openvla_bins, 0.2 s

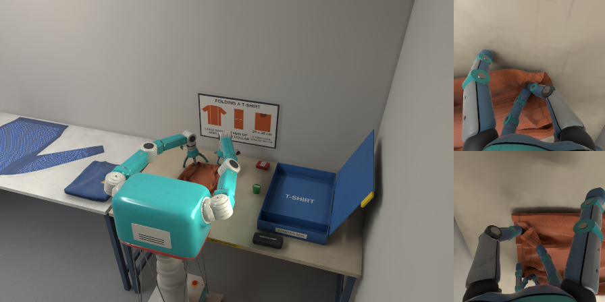R -22 76 2317, -5 74 67, -84 33 -44, 37, tips 0 -26 123, 96 0 109, 0 25 123, -96 0 108. L -202 83 2370, 13 79 59, -19 -57 80, 0, tips 0 6 125, 76 0 122, 0 -6 123, -75 0 122. Base. Camera 1456, -1 -82 -58

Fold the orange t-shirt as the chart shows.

129 128 128 128 112 117 75 128 128 128 128 128 128 128 128 128 128 128 128 128 128 128 128 128 128 0 128 128 128 128 128 128 128 128 128 128 128 128 128 128 128
